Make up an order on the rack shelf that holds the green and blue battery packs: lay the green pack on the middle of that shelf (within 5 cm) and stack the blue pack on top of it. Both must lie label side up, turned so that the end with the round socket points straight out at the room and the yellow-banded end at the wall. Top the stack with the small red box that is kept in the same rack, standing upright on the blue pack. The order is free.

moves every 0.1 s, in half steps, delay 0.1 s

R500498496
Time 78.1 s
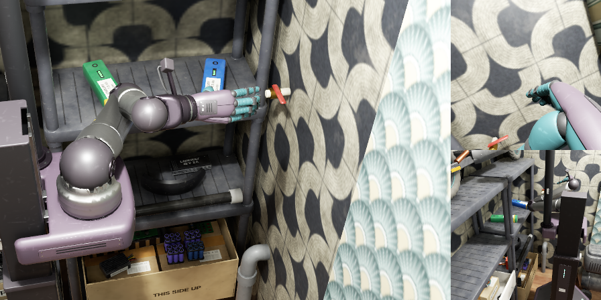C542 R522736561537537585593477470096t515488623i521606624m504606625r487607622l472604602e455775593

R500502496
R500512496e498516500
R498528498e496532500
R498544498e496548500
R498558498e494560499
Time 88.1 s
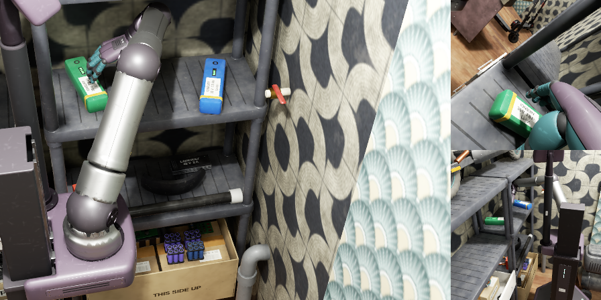C542 R438791641485598516408492461096t515489624i521604625m504605625r488605622l472603603e467723562

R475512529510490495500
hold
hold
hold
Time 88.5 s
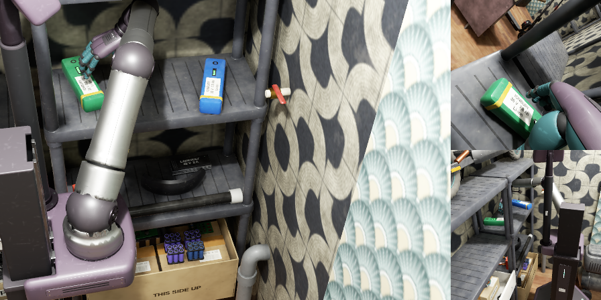C542 R432791649487597522412499452096t515489624i521604625m504605625r488605622l472603603e463726567

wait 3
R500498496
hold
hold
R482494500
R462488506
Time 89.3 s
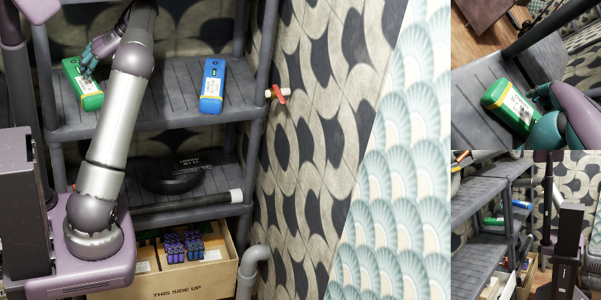C542 R432791649487597523412500452096t515489624i521604625m504605625r488605622l472603603e463726567

R439486510
R427490513
R427510513500502500500
R437530514
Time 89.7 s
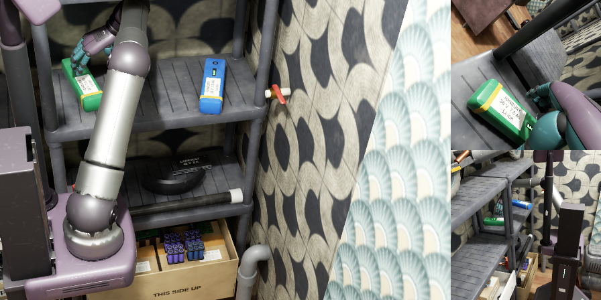C542 R424790650487597522412500452096t515489624i521604625m504605625r488605622l472603603e460727568

R457550512
R475562509
R488564505
R494558505
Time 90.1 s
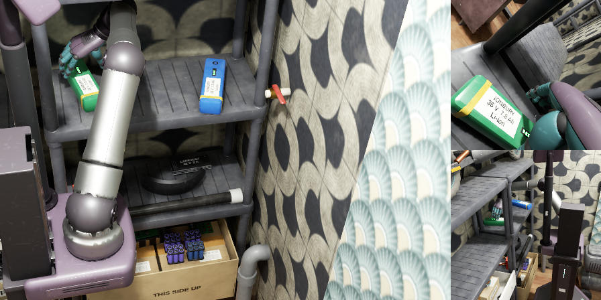C542 R416797653488597522412500453096t515489624i521604625m504605625r488605622l472603603e458730572

R496550504
R498540502
R498526500
hold
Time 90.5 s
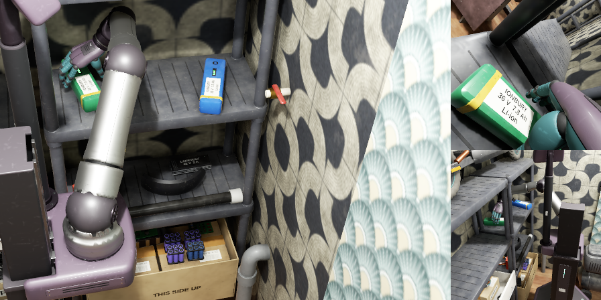C542 R415806654487597522412500453096t515489624i521604625m504605625r488605622l472603603e458733575

hold
hold
Rt500505501i500494501m500495500r500495500l500498501
Ri500493501
Rt500506500i500494500m500495500r500495500
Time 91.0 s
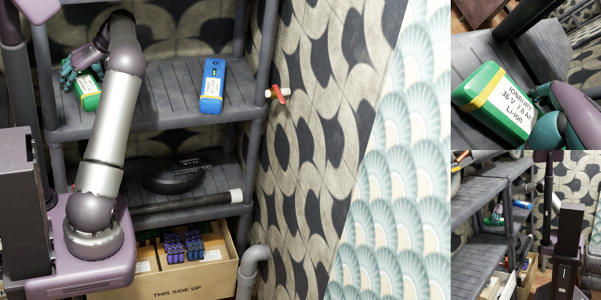C542 R415807654487597522412500453096t515490624i521603625m504604625r488604622l472603603e458733575

Rt500505500i500496500m500495500r500495500
Rt500504500i500496500m500495500r500495500
Rt500505500i500495500m500495500r500495500
Rt500505500m500495500r500495500l500503498
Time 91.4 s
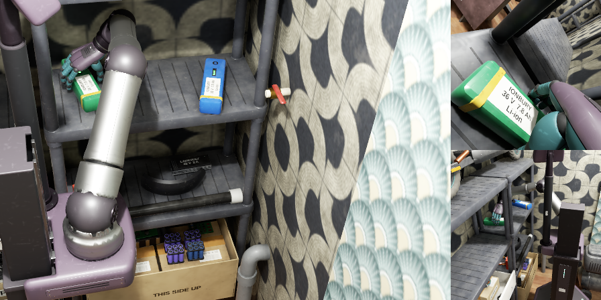C542 R415807654487597523412500453083t515498624i521595626m504597625r488596622l472601604e458733575

Rt500505500i500496500m500495500r500495500
Rt500505500i500496500m500495500r500495500
Rt500505500i500495500m500495500r500495500
Rt500505500i500496500m500495500r500495500
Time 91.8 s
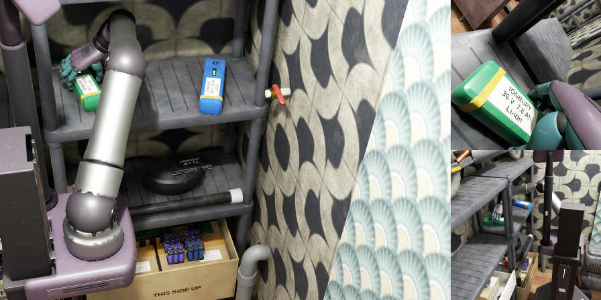C542 R415807654487597523412500453072t515504624i521590626m504590625r488590622l472604602e458733575

Rt500504500i500501500m500499500r500499500
Rt500504500m500501500r500501500
Rt500504500
Rt500504500
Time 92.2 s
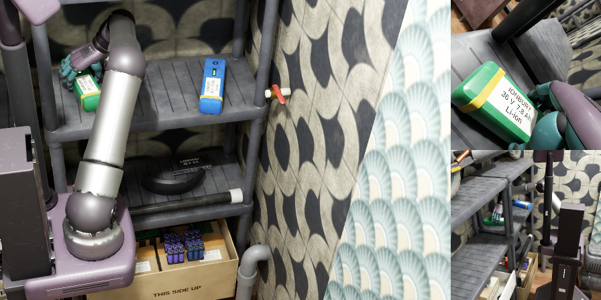C542 R414807654487597523412500453065t515509624i521589625m504589625r488588622l472604602e458733575

Rt500499500
Rt500512499i500493500m500496500r500498500
Rt502527496i500485500m500491499r500496500l500499501
R500496496t503539491i499479499m500488499r500494500
R499482494500502500500t503537491r500494500e491492495
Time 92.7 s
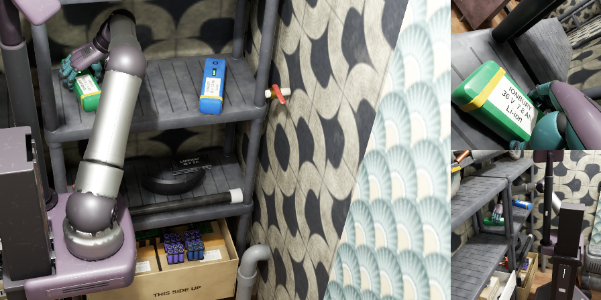C542 R415807654487597523412500453061t515512624i521588625m504589625r488589622l472604602e458733575

R503464490500506500500t503538490i499478498m500487498
R508442479500514500500i500478498
R515424468502524500500r500494500
R522410456502534500500t499538489
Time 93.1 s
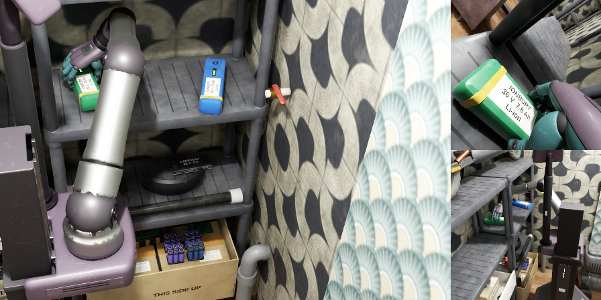C542 R416804653489597522410500457060t518513625i521588626m504588626r487587622l472603603e458731573

R527420449502540500500
R529434451500546502500
R531448453500550502500
R532458457500550502500
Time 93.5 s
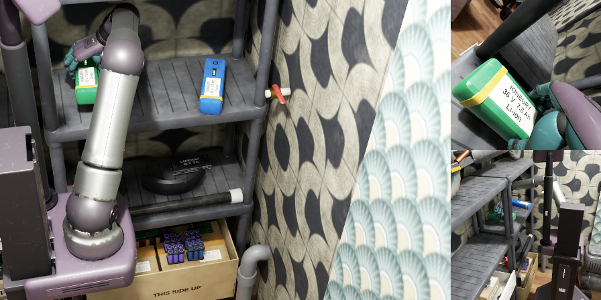C542 R420793646494597525402500478060t518513625i521588626m504588626r487587622l472603603e459719559

R532462459500550500500t497538489r501495500
R532468463500550500500
R533472465500550500500
R531474469502550500500
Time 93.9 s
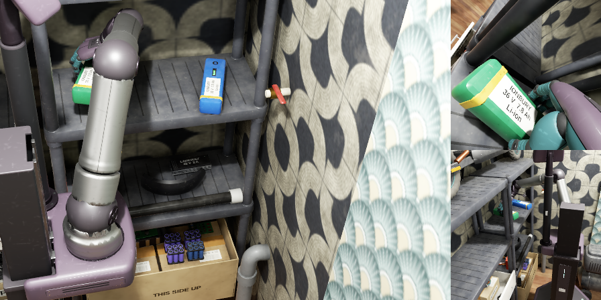C542 R426788640502597525400500507060t517513625i521588626m504588626r488588622l472603603e457711546

R531476471502550500500
R532478475500552500500
R530480477500552500500
R530482479500550500500
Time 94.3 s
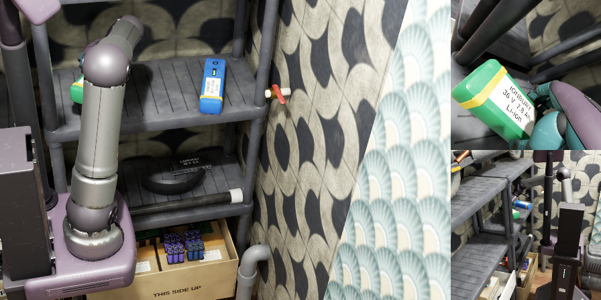C542 R432786635509597524407500536060t517513625i521588626m504588626r488588622l472603603e454706534

R528484481502550500500
R529484485502550500500t497538489m501487498
R529486487502550500500
R529486489500550500500
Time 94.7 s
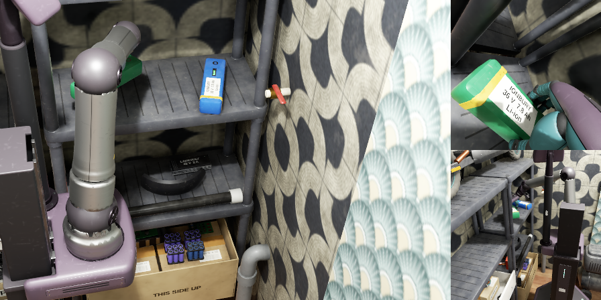C542 R437785633515597520421500561060t516513625i521588626m505588626r488588622l472603603e451703526

R529488491500550500500
R527488493500550498500
R528488497502550498500
R526490499502548498500
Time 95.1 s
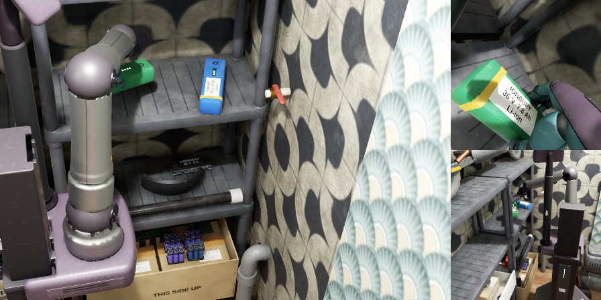C542 R442785632521597515441500581060t515513625i522588626m505588626r488588622l472603603e448703521

R524492502502546500500
R522492504502544500500
R522492504500544500500
R522492504500544500500
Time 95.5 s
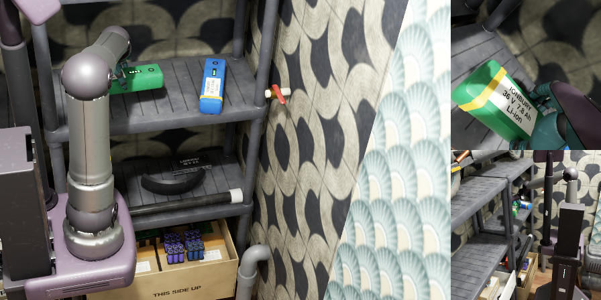C542 R446785632524597509464500593060t515513625i522588626m505588626r488588622l472603603e447702520

R523492506502546500500
R523494510502546500500
R523494512502548500500e481506526
R524496516500550498500
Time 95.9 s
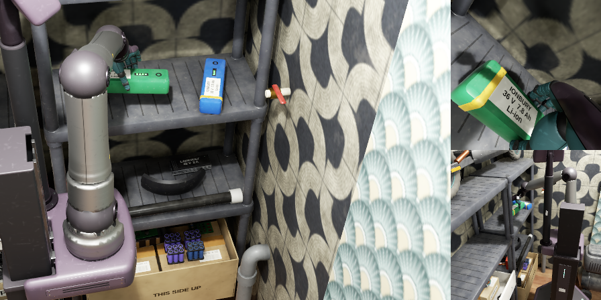C542 R451786633525597503489500599060t515513625i522588626m505588626r488588622l472603603e445703522

R524496516500550498500
R524496518502550498500
R524498520502552500500
R522498522502552500500
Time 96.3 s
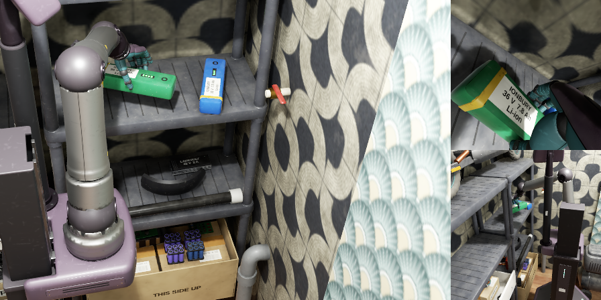C542 R455787636525597495518500598060t515513625i522588626m505588626r488588622l472603603e442704527

R523500526500552500500
R521500528500550498500
R523502528500550498500
R519502530500550498500
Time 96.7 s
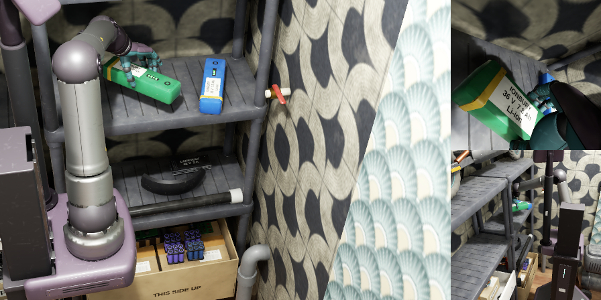C542 R458789640523597489543501590060t515513625i522588626m505588626r488588622l472603603e438706536

R519502532500550498500
R518504536500550498500
R518506538502550498500
R518506540502550500500
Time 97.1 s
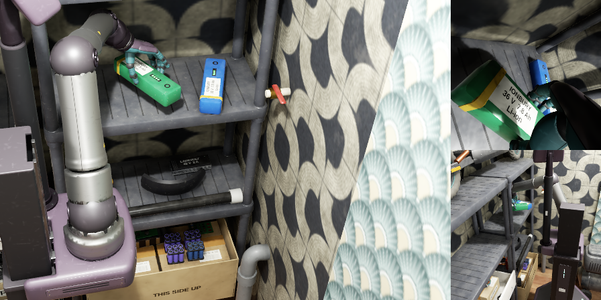C542 R462791646518597481569501572060t515513625i522588626m505588626r488588622l472603603e434711547

R516506543502550500500
R517508545500548500500
R513510545500544498500
R510512541500540498500t500538489r500495500
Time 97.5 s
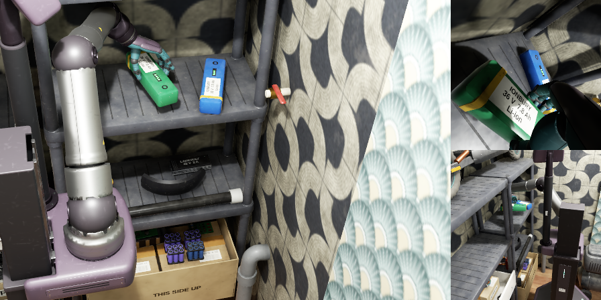C542 R465795653512597477587501550060t515513625i522588626m505588626r488588622l472603603e432720560

R508512537500536498500
R505514532500528500500
R503516526500522500500
R501510514
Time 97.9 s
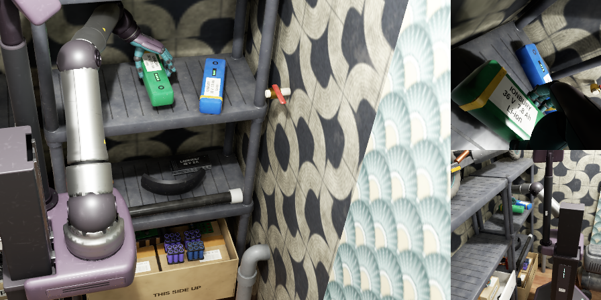C542 R466799660508596475595501532060t515513625i522588626m505588626r488589622l472603603e431730572

R501500506
R500492500502502500500
hold
hold
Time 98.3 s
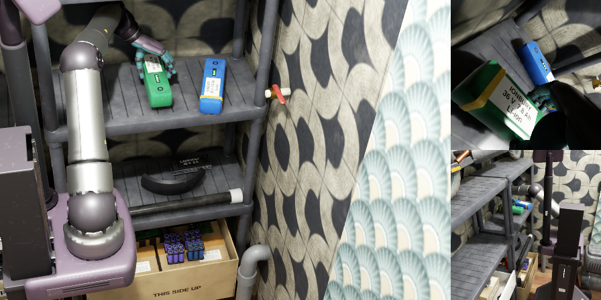C542 R466801661507597475596501527060t515513625i522588626m505588626r488589622l472603603e431734576

R498488498500500498500
hold
hold
hold
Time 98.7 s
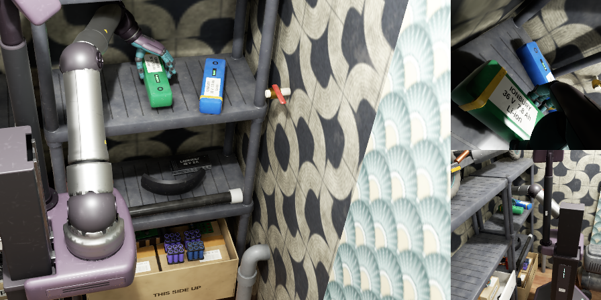C542 R466801661507597475596500527060t515513625i522588626m505588626r488589622l472603603e431734576

R496496496
R492504499
R490510499
R490514501
R494512499
